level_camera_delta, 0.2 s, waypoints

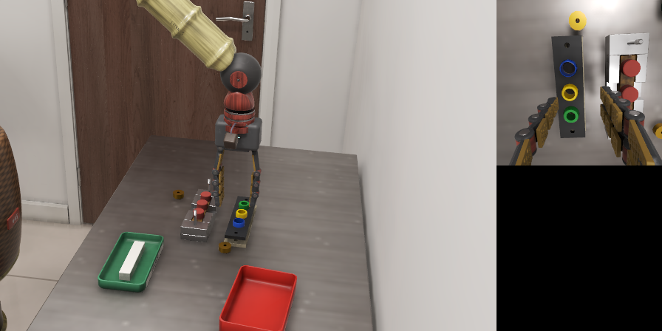R 9 677 1210, 1 100 0, -99 1 15, 59. Camera 747, 2 45 90, 100 -5 0

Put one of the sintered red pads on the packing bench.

R472486517500500501477
